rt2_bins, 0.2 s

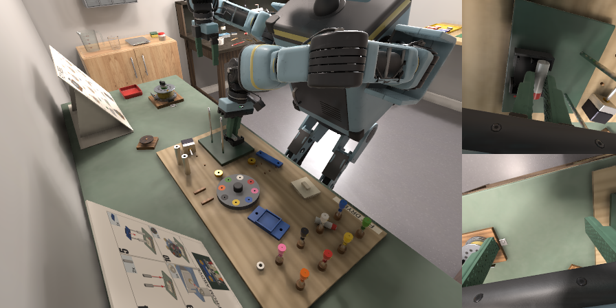R 362 -310 231, 0 0 -100, 1 100 0, 110. L 435 -45 61, 20 -1 -98, 98 -1 20, 13. Base. Camera 800 510 522, -42 -65 -64, -83 56 -3

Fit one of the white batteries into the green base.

0 128 128 128 128 128 128 0 128 128 124 128 128 128 255 128 128 128
